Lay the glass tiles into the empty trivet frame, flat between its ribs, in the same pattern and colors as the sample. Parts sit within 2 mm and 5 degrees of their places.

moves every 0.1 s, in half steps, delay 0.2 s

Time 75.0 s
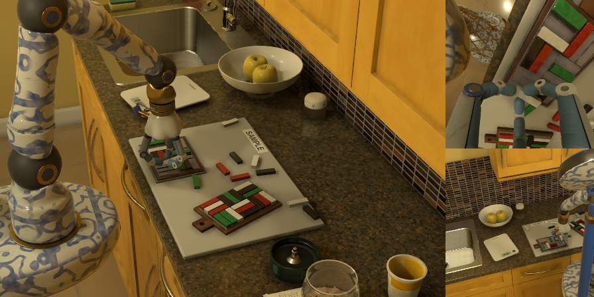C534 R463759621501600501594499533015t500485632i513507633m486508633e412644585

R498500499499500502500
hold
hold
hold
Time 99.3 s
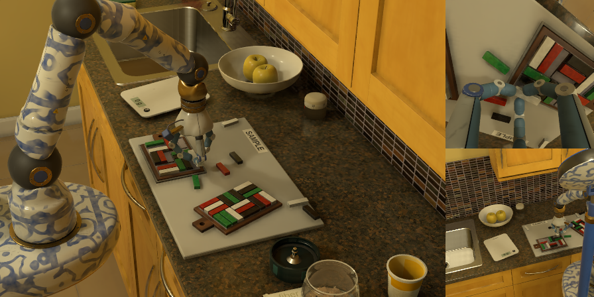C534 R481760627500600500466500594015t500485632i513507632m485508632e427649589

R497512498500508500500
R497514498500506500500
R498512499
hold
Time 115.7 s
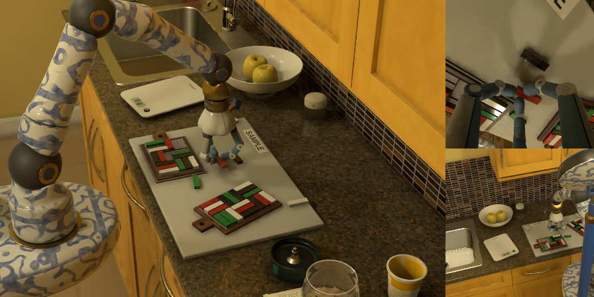C534 R494761632500600500547500412014t500486632i514507632m486507633e432654603

R433496570500510500500
R437502567500510500500
R441506565500510500500
R455508548502508501500
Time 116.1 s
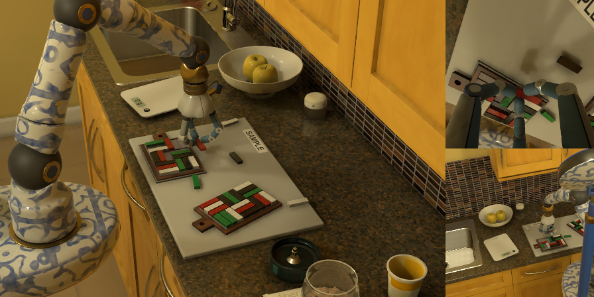C534 R480758647500600500540500408014t500486632i514507632m486507633e424652606

R472508528501506503500
R488504512
hold
hold
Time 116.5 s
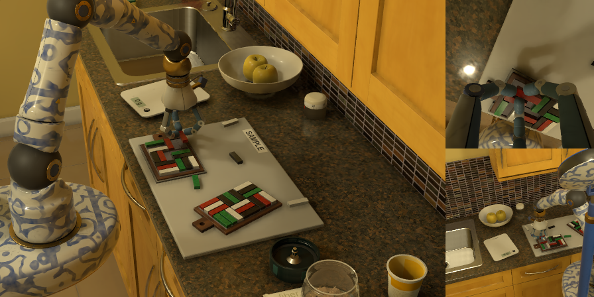C534 R470759657500600500534500406014t500486632i514507632m486507633e420653610

hold
hold
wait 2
R500508500501502498500
R500514500501504498500
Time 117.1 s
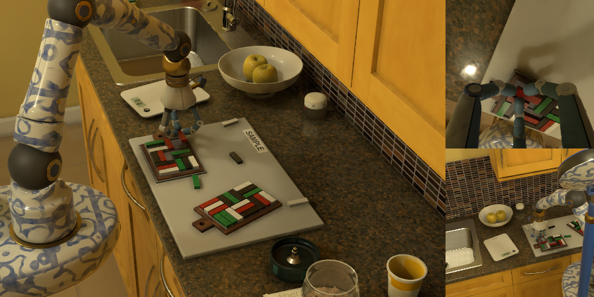C534 R469760658499600500534500406014t500486632i514507632m486507633e421653610

R499514502
R500512500
hold
hold
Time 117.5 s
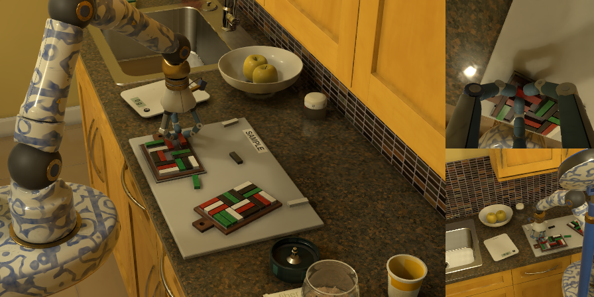C534 R469762658500600500532500405014t500486632i514507632m486507633e421654611

hold
Ri499500499
Rt500497500i501502500m499501499
R500500500t500493500i504503500m496503500
Rt500493500i505503500m495504500
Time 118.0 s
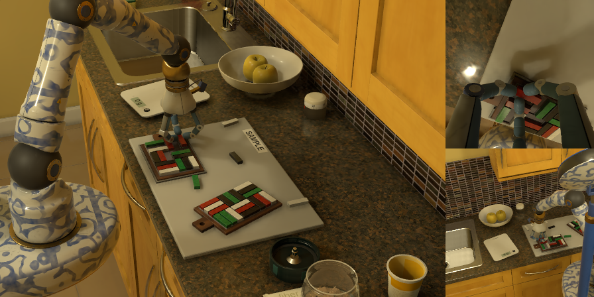C534 R469763658500600500532500405014t500486632i514507632m486507633e421654611

hold
hold
hold
hold
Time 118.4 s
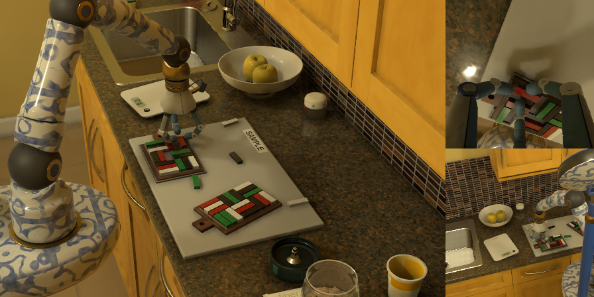C534 R469763658500600500532500405026t500479632i518510632m482510632e421654611

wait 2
R500492500
R501486498500502500500
R511484490500510500500
R524486479500518500500
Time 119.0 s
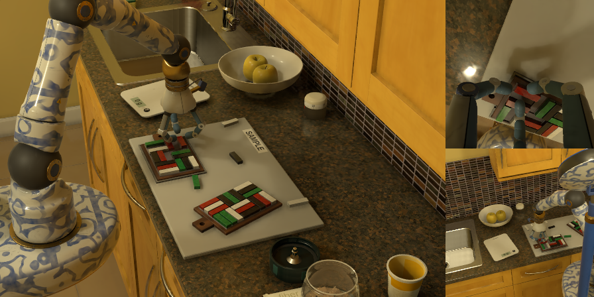C534 R469762658500600500532500405027t500478632i519511632m481511632e421654611

R542490464500528500500
R557492450500534500500
R565496445499536502500
R566498444500536500500
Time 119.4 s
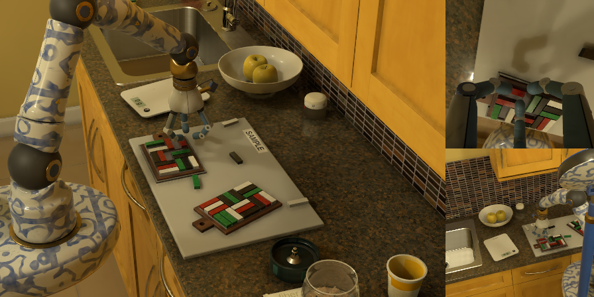C534 R476759652500600500516500401027t500478632i519511632m481511632e422653609

R566500444498538499500
R564500443498538499500
R566500444500536500500
R565500445500536500500
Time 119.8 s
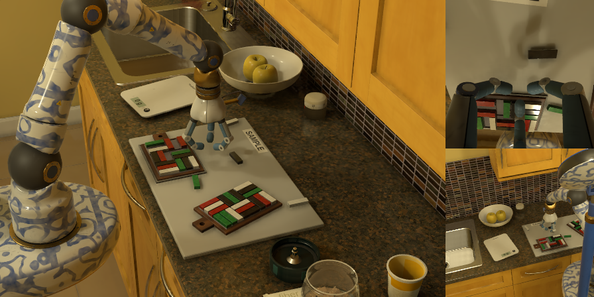C534 R491759640500600500488500401027t500478632i519511632m481511632e428655608

R564500443498536499500
R563500444499536497500
R566498444501536498500
R565498445500536500500
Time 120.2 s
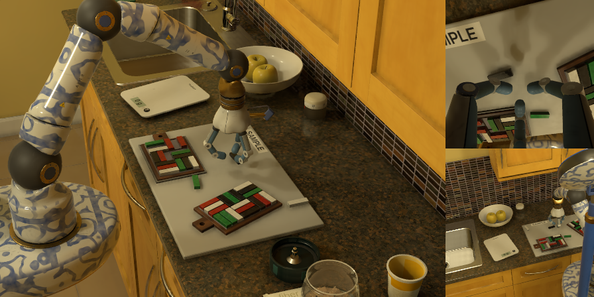C534 R505759628500600500461500408027t500478632i519511632m481511632e435658608

R565500445500536500500
R563500444499536497500
R564500443499536497500
R566500444500536500500
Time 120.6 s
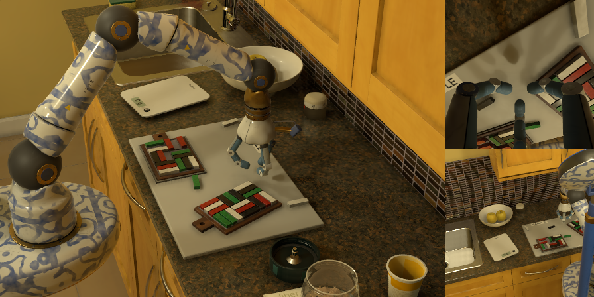C534 R520759616499600500437500422027t500478632i519511632m481511632e445664607

R565500445500536500500
R563502444499536497500
R562506446499536497500
R559510451501536498500
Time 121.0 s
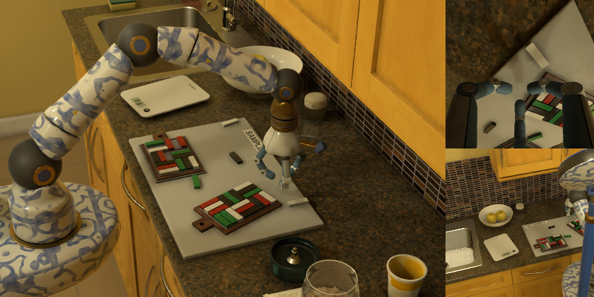C534 R534759603499600500418499443027t500478632i519511632m481511632e456672605

R543512463500530500500
R526512476500522500500
R511506490
R504502498499502497500
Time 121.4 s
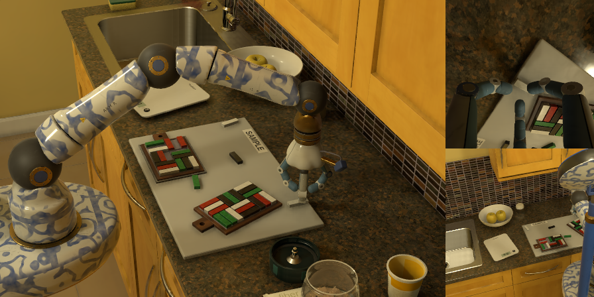C534 R545761594499600500407499464027t500478632i519511632m481511632e466682600

hold
hold
hold
R496508502
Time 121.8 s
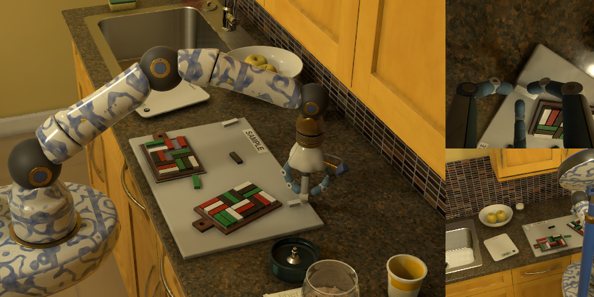C534 R546762593500600500406500467027t500478632i519511632m481511632e467683599

R494518506
R497520505
R501514503
R500508500
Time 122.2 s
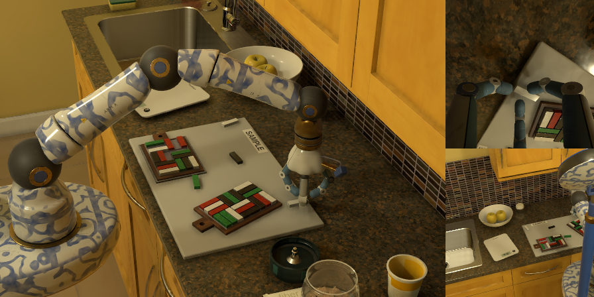C534 R546764594500600500406500467027t500478632i519511632m481511632e467683600

hold
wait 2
Rt500506500i496498500m504497500
hold
Ri496498500m504497500
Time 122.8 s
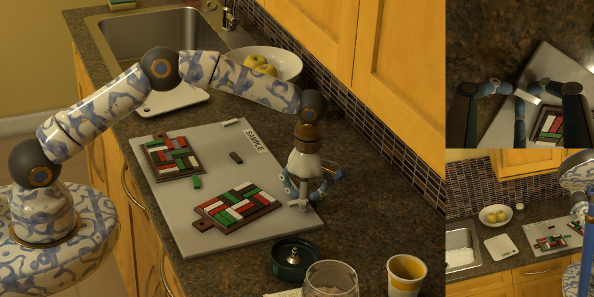C534 R546766594500600500406500467027t500478632i519511632m481511632e467684600

Rt500503500i496498500m504498500
Rt500503500i496498500m504498500
Rt500503500i496498500m504498500
Rt500504500i499500500m501500500
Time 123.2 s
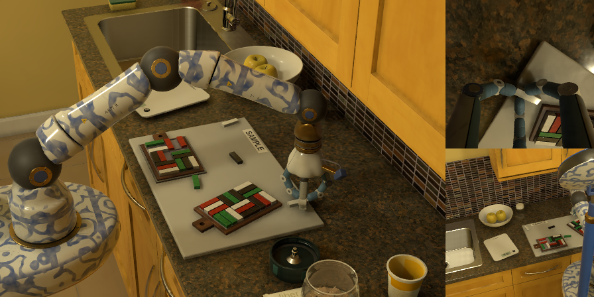C534 R546766594500600500406500467017t500484632i515508632m486508633e467684600

Rt500500499i497499498m503499498
R500496500
R500490500
R492482505500496500500
